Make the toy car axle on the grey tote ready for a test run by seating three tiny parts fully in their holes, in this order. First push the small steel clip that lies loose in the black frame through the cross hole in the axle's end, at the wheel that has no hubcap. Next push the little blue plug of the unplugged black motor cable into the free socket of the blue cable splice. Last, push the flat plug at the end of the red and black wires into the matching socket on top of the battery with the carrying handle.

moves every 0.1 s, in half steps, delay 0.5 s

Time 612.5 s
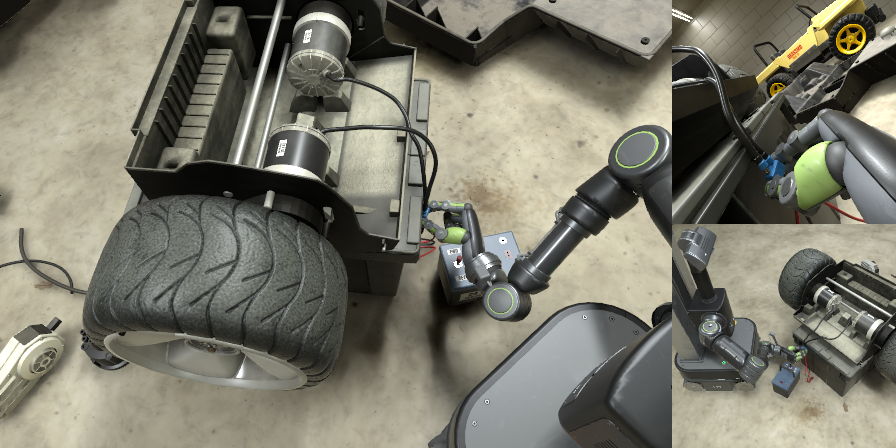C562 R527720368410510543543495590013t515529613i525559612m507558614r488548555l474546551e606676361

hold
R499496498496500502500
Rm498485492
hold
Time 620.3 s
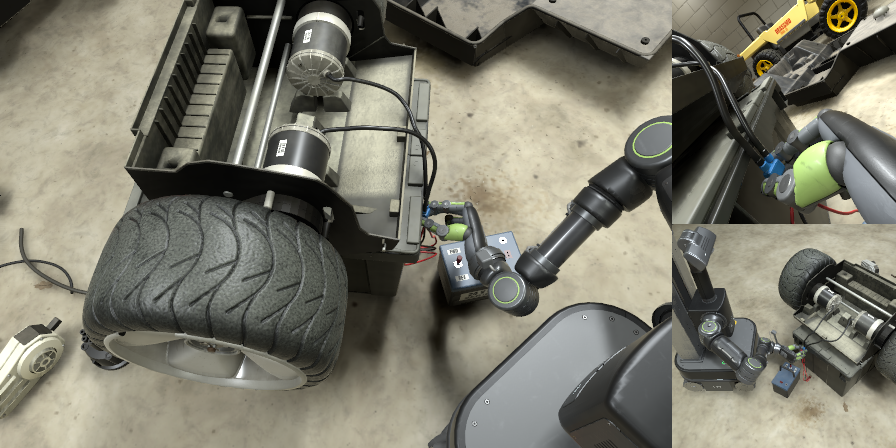C562 R527720367410521539541506591014t518529614i527561612m507557614r488548555l474546551e610673362

R509504522505486493500
R508504521505486493500
R509504518507486492500
R509506518507488492500t503519494i498493498
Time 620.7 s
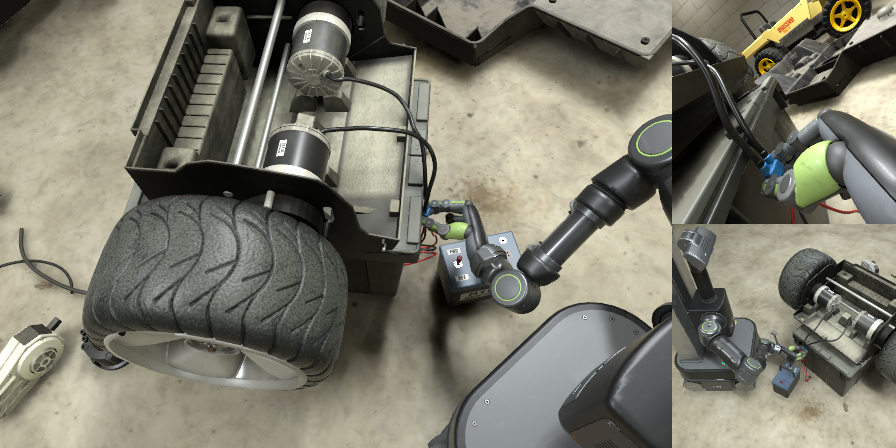C562 R528721369410523536538504592014t517529614i526560612m507557614r488548555l474546551e613671362

R508506516505488493500
R506504512504490494500e527496495
hold
hold
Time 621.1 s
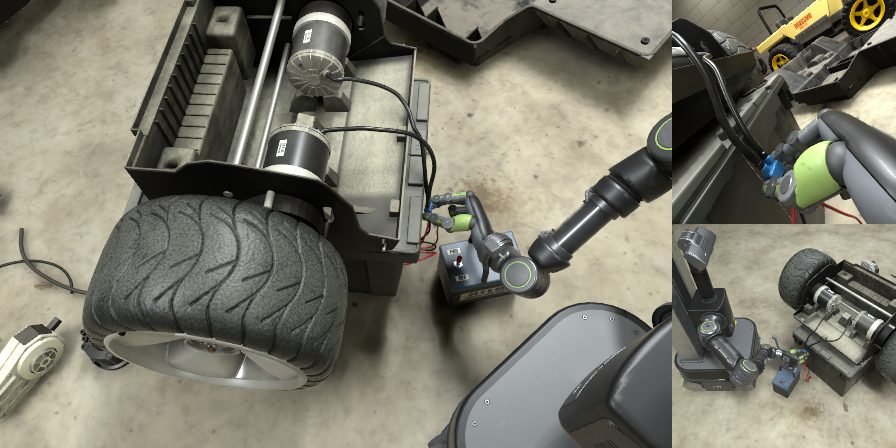C562 R530722373408526528529499596014t516528614i526559612m507557614r488548555l474546551e619668362

R500498500
hold
hold
hold
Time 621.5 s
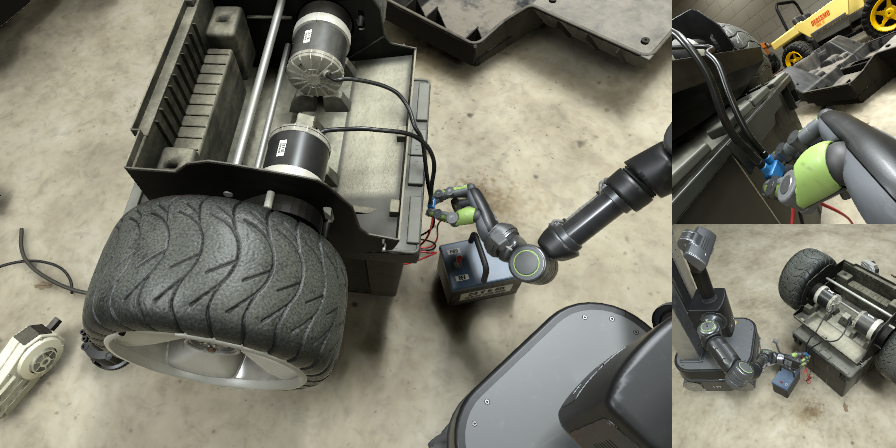C562 R531724376407529522522495597014t516529614i526560612m507558614r488548555l474546551e623667362

hold
Rt502519494m499495498
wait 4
R502488504497498499500
R506478508497494499500
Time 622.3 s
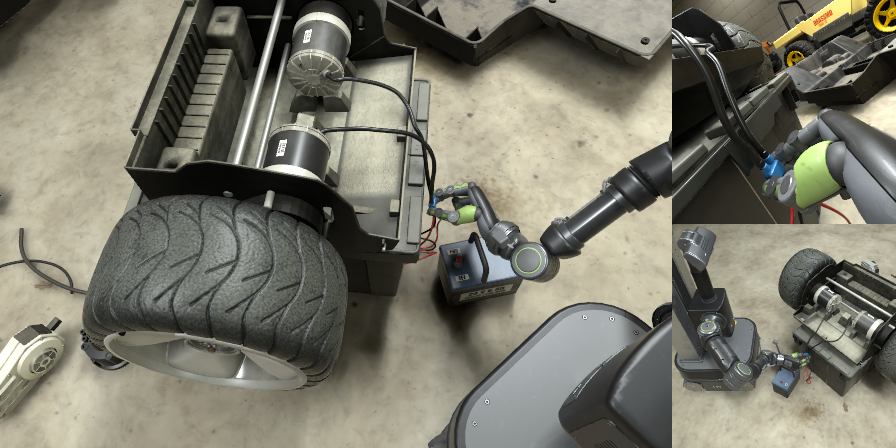C562 R531724376407529522522495597014t516529614i526560612m506558614r488548555l474546551e624667362

R512466514495492498500
R513462516494490496500t503520493m500494497
R513458518491488496500t503519494
R515458517491488496500t503521493i498491497m500493497
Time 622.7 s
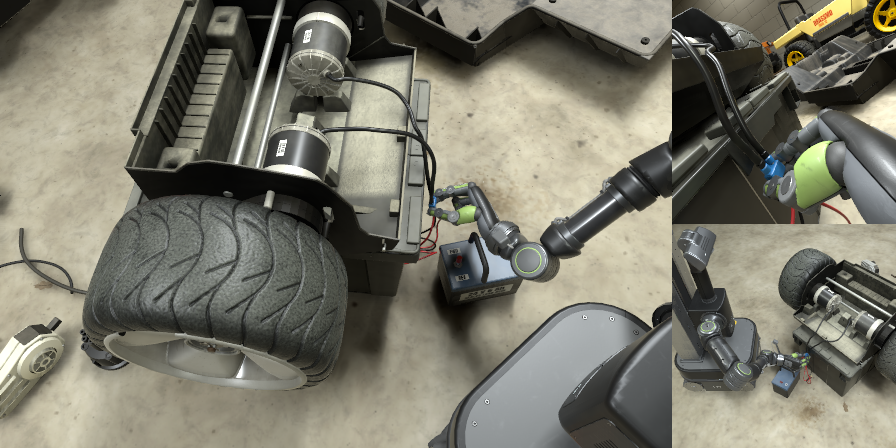C562 R531723376407530522521495598014t515529614i526560612m506558615r488548555l474546551e624667361

R513456518494488496500t503523492i498490497m499492497
R513458518496490496500t503521493i499491497m499493497
R515460521496490496500t504523492i499491497m499491496
R515462521497490495500t506525491i498490497
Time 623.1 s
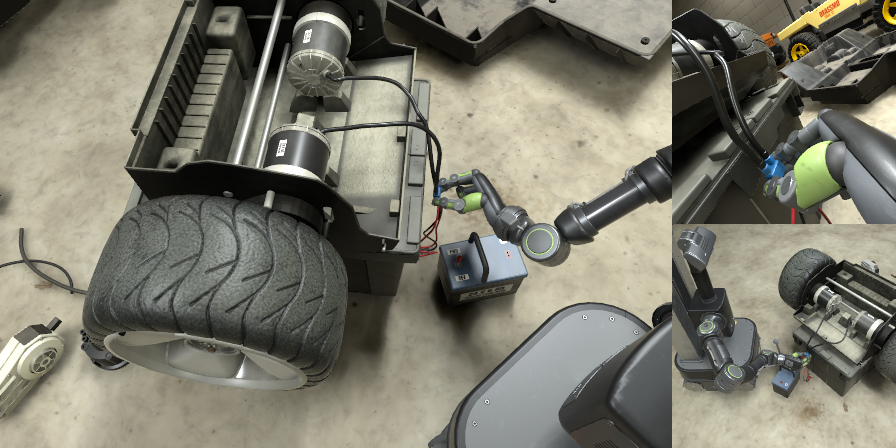C562 R534716379407533514515500599014t515529613i526560612m507558614r488548555l474546551e635662358

R514462524497490495500i498491497m500490495
R513462525499492494500
R512466523499494494500
R511474517500494496500
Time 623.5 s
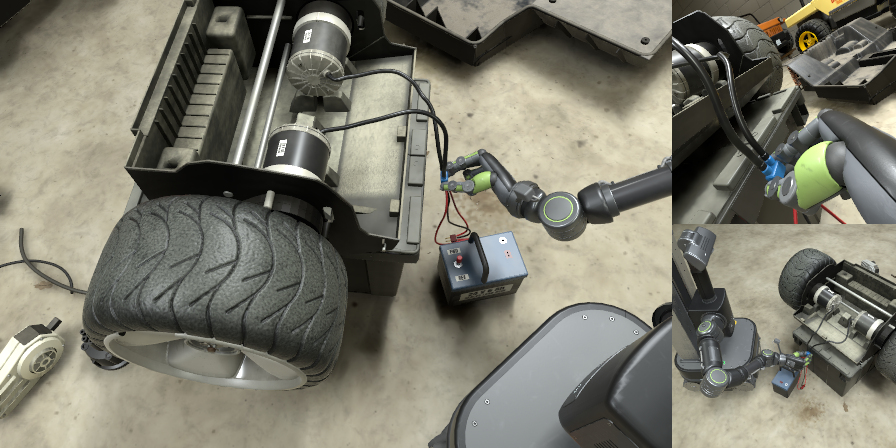C562 R536709382407535507508503600014t514529613i526559612m506559615r488548555l474546551e644661353

R507486510
R502492504
hold
hold
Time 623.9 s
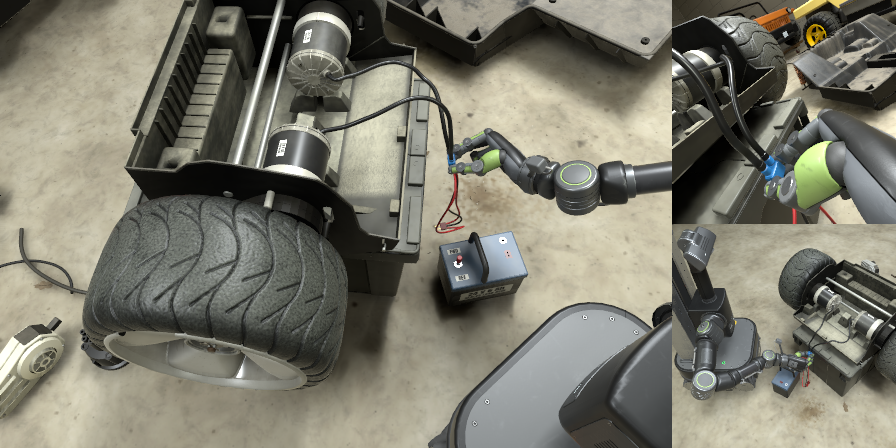C562 R539702387408539500502505600014t514529613i525559612m507558614r488548555l474546551e652662347

hold
hold
hold
hold
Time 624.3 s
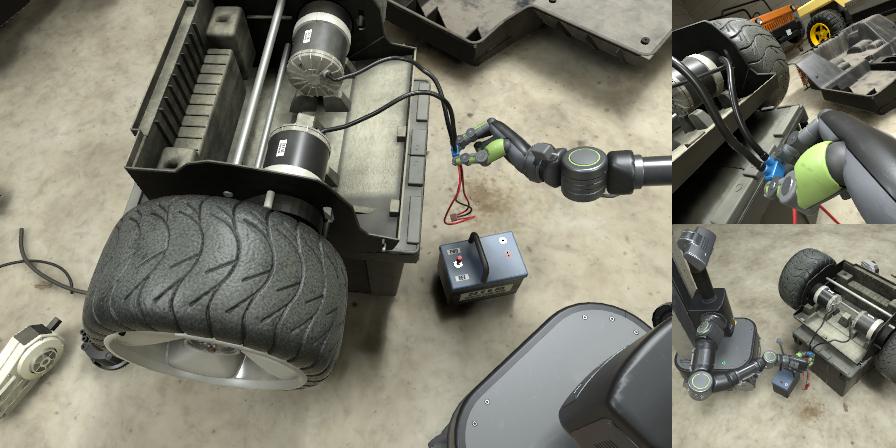C562 R540700388409540498500505600014t514529613i526559612m508558614r488548555l474546551e655664344

hold
Rt507526490m498491496
R500500500499500498500
hold
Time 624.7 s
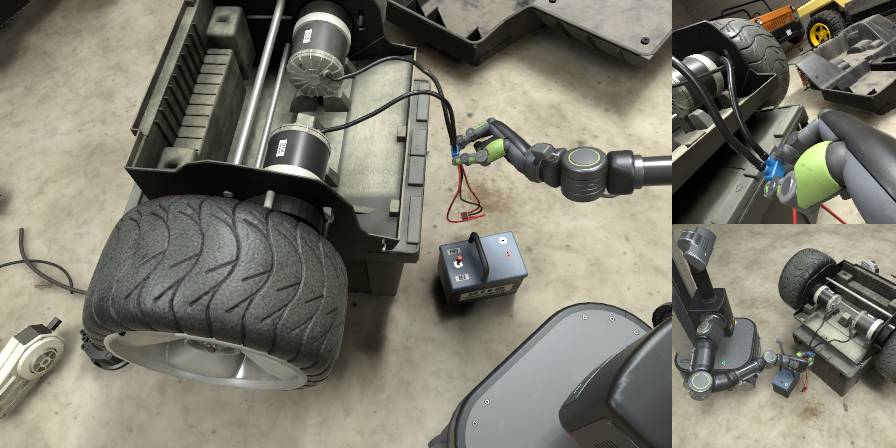C562 R540700388409540498500505600014t514529613i526559612m508558614r488548555l474546551e655663344

hold
hold
hold
R499498498
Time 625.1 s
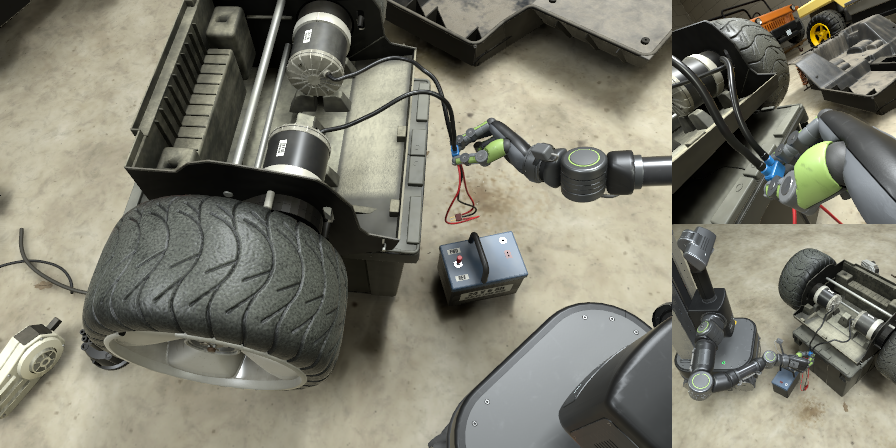C562 R540700388409541498500505600014t515529613i526559612m506558614r488548555l474546551e655663344

hold
hold
hold
hold
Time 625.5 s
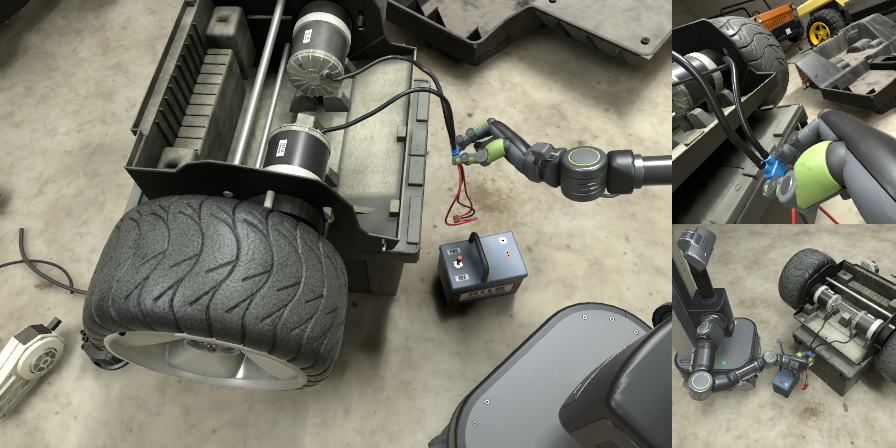C562 R540700388409541498500505600014t516529613i526560612m506558614r488548555l474546551e655663344

hold
R501514502500506487500
R503530501502510472500
R502542499502512463500
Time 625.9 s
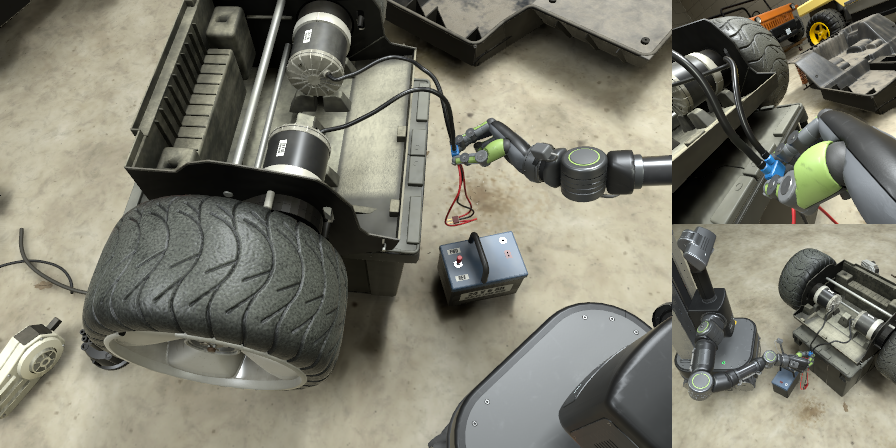C562 R540700388409541498500505600014t516529613i526560612m506558614r488548555l474546551e655663344

R503542501502514463500
R503536501503512470500
R503526501502508477500t504525490m500492496
R502514499500504487500
hold
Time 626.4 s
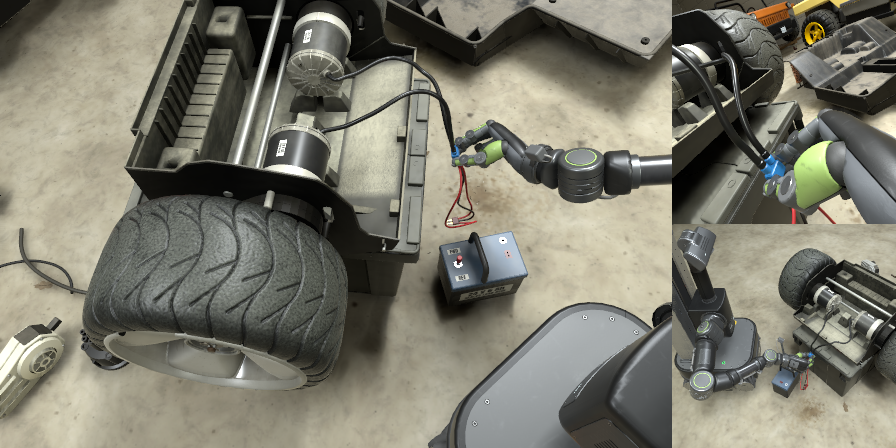C562 R541704389414551502505505600014t516529613i526560612m506558614r488548555l474546551e652662347

hold
hold
hold
hold
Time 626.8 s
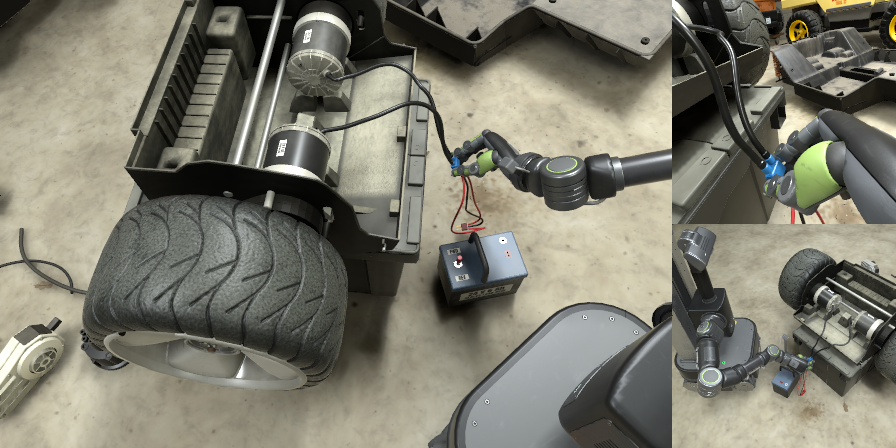C562 R542711389426566508513502599014t515529613i526560612m507558615r488548555l474546551e646659352

R498502501502502499500
R497504499501502497500
R497508499
R497508499500502496500
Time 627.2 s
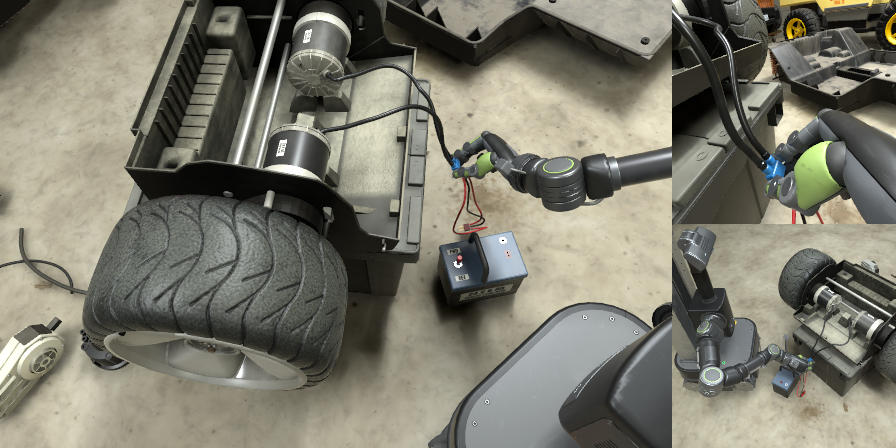C562 R542711389426567508513502599014t515530613i526560612m507559615r488548555l474546551e646659352

R497510499t507525491m499490496
R496510500500502496500
R497512499500502496500
R497510499
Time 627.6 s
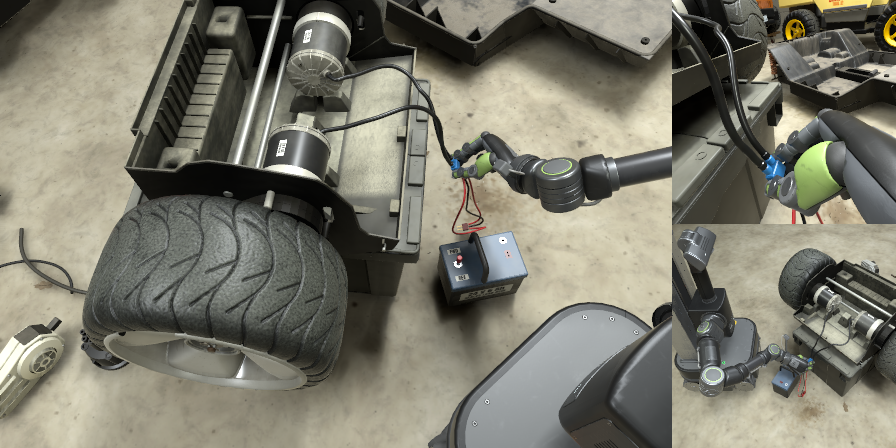C562 R541712389427568509514501599014t515530613i526560612m507559615r488548555l474546551e645658352

R497510499500500496500
R496510500502502495500
R496510500
R497508499501502497500
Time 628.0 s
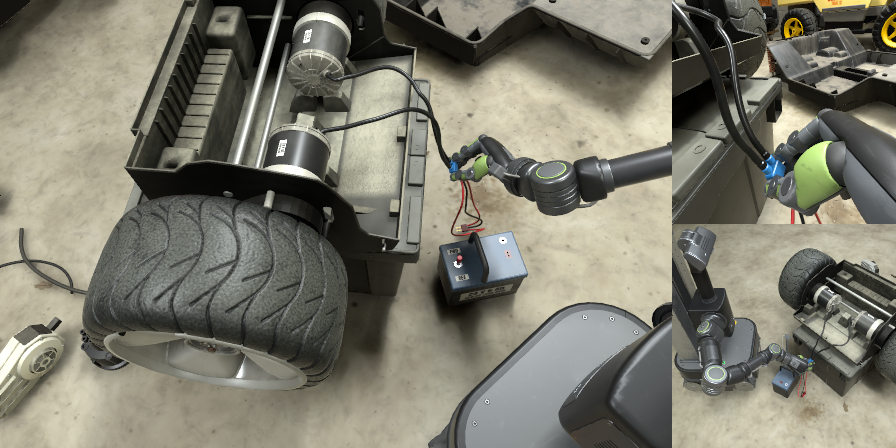C562 R541714389429570510515501599014t516529613i526560612m507558615r488548555l474546551e642657354

hold
R499502498
hold
hold
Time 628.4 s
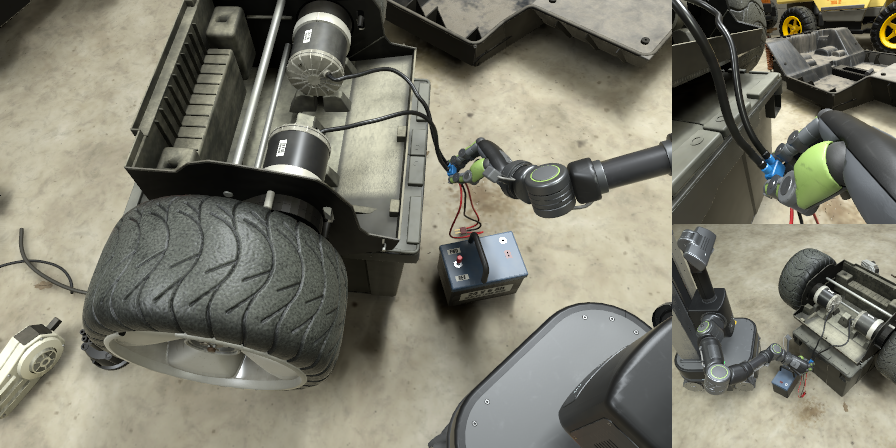C562 R540717389431572511516500599014t516529613i526560612m507558615r488548555l474546551e640657356

hold
hold
hold
hold
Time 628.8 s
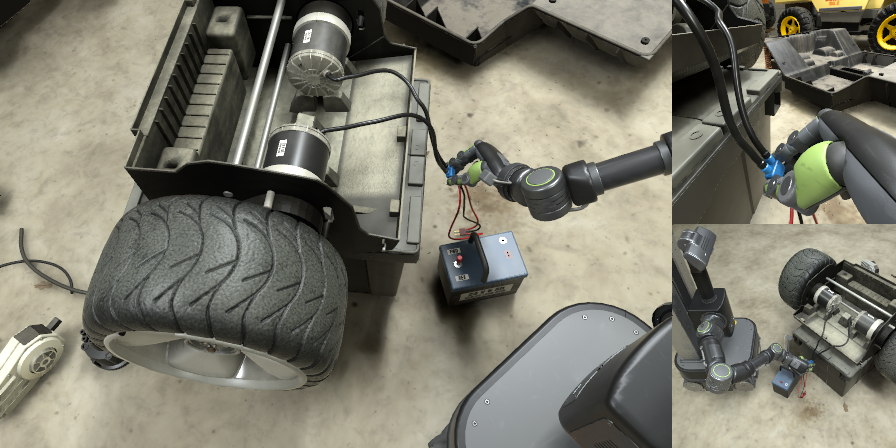C562 R540718389432572512517500599014t516529613i526560612m507558615r488548555l474546551e639657356

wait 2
R496502500501500506500
R491506500503500514500
R485512501503500523500
R482516500503500532500
R479518499503498537500
R479520497505498536500
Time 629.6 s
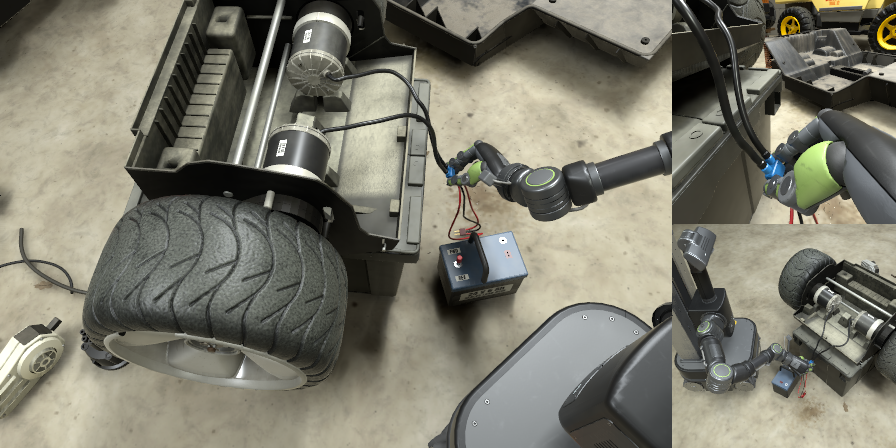C562 R540718389431572512517500599014t516529613i526560612m507558615r488548555l474546551e639657356

R479518499504500534500
R479518499504500534500t504523492i499492498m499493497
R482514500502500530500t503519494i499494498m499494497
R486512498502500521500
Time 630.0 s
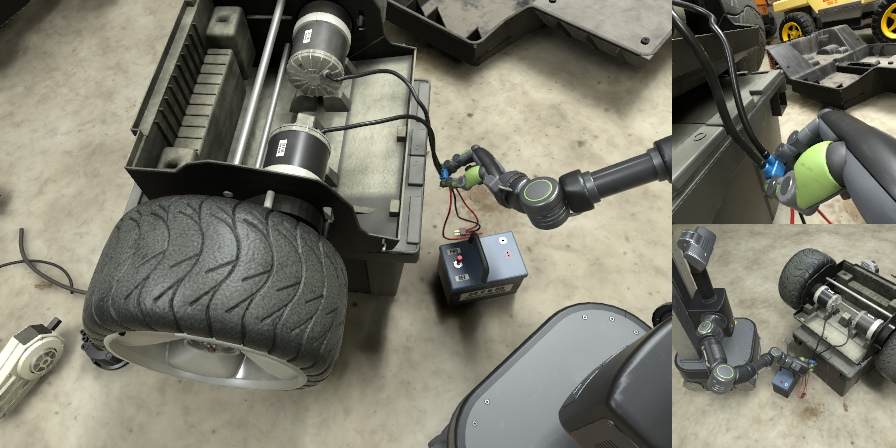C562 R536721389418556513516501599014t516529613i526560612m507558615r488548555l474546551e637660357

R493504499502500513500t504520494i498492498
R497500499t503519494
Rt503518494
hold
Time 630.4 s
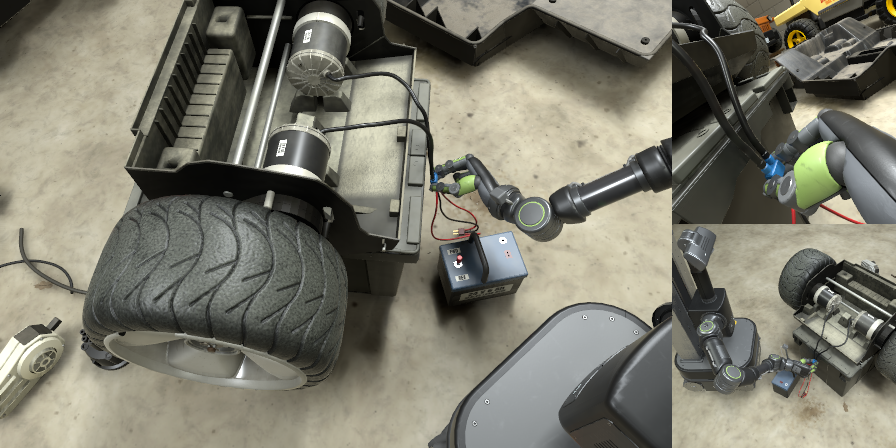C562 R532724389407535513515503599014t516529613i526561612m507559615r488548555l474546551e631665359

hold
hold
hold
hold
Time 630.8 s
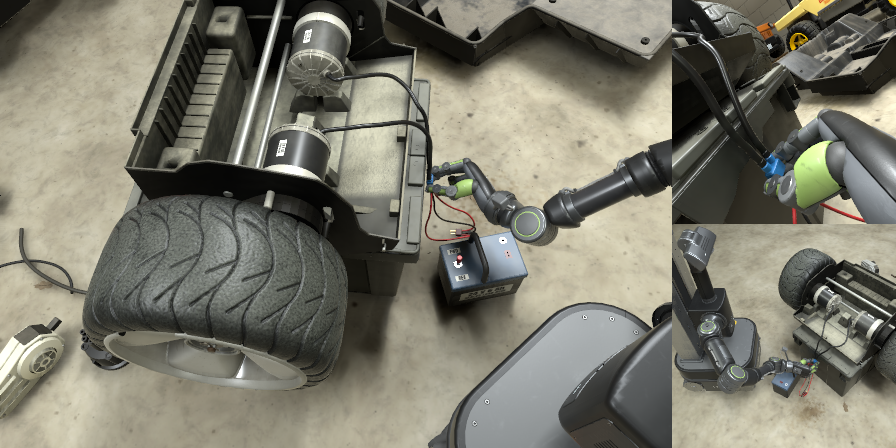C562 R531725389406530514515503599014t516530613i526562613m507559615r488548555l474546551e630666360

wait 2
Rt502509498i499495499m500496499
Rt500501500i500501500m500499500
Rt500499500m500501500
Rt500499499i500502500m500502499
Rt501499500i500503501m500503500
Rt501499500i500505501m500503500
Rt501494500i500514502m500512500r500499503l500499502
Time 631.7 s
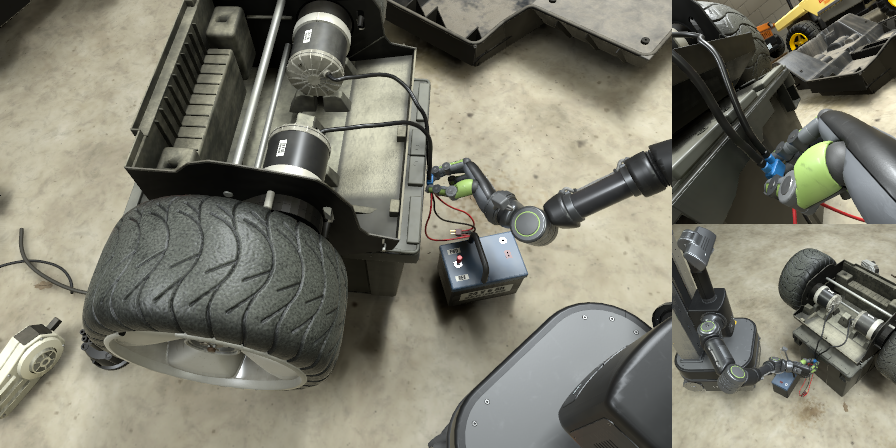C562 R531725389406530514515503599015t516530613i526562613m507560615r488548555l474546551e630666360

Rt501492500i500514501m500515499l500498503
Rt500494500i500510501r500499506l500499504
Rt500498500m500506500r500500504
Rt500502500r500500503l500500502
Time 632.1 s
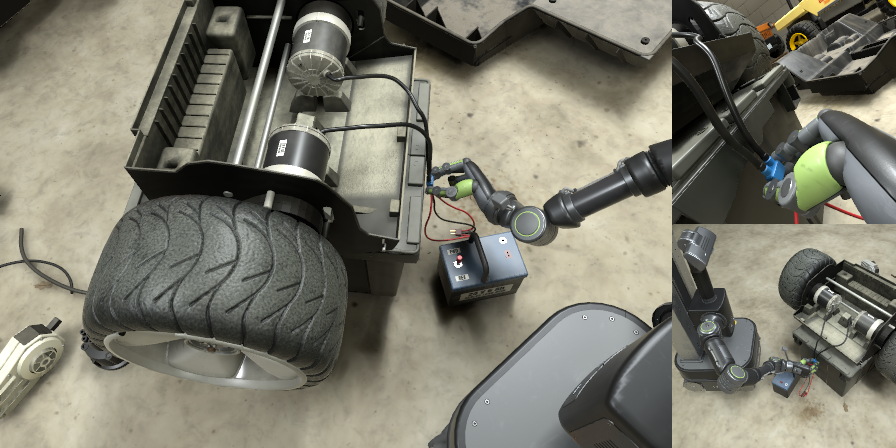C562 R531725389406530514515503599019t515527613i526563613m507562615r488548555l474546551e630666360

Rt500503500r500499503l500500503
Rt500503500r500499503
hold
hold
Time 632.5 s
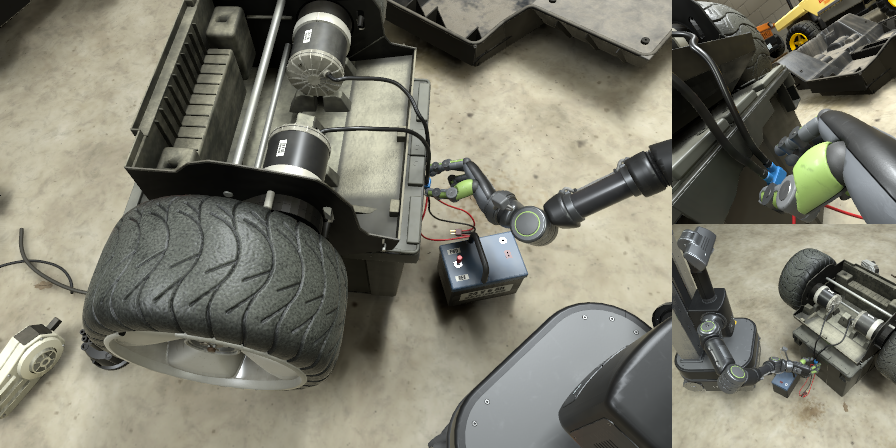C562 R531725389406530514515503599040t516520613i526576614m507576614r488547559l474544554e630666360

hold
R508496498
R523490497
R536482495502498499500
R543478496507494496500
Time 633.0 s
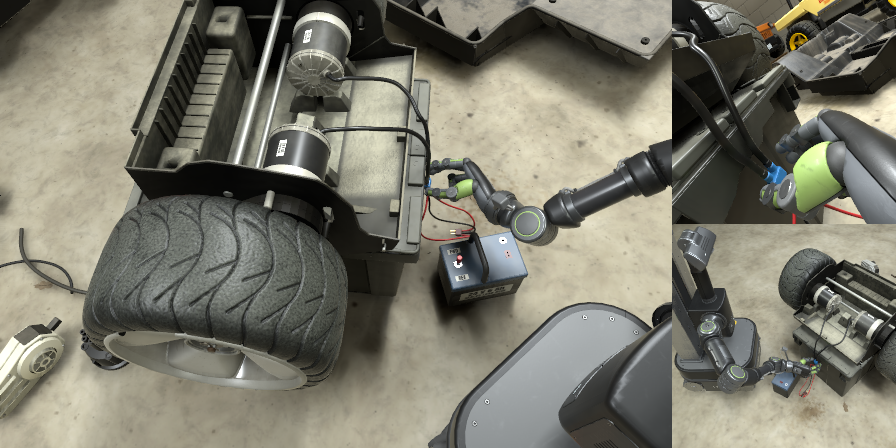C562 R531725389406530514515503599037t516523613i526577614m507577615r488546564l474544558e630666360

R538480496517488494500
R526484498524482490500
R514488497529478487500
R509490500530478485500
R507490501530478485500
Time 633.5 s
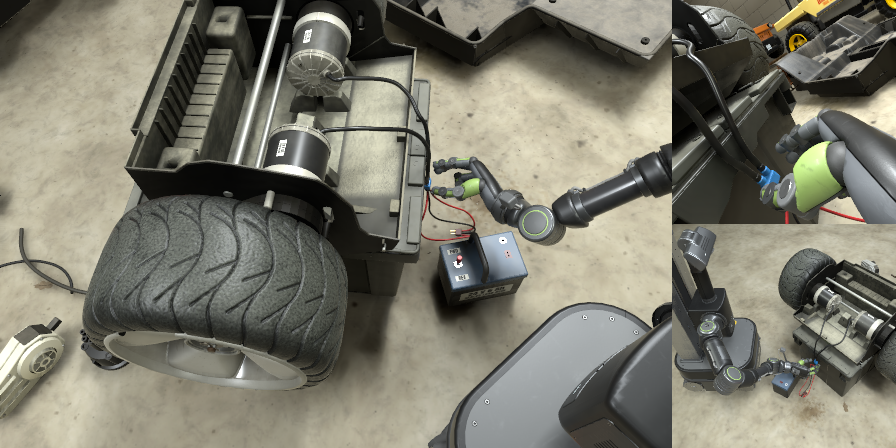C562 R535723388406530513515503599037t516523613i526577614m507577615r488546564l474544558e634665358

R509490500531476486500
R509490500531476486500
R509490500531478486500
R507490501531478486500
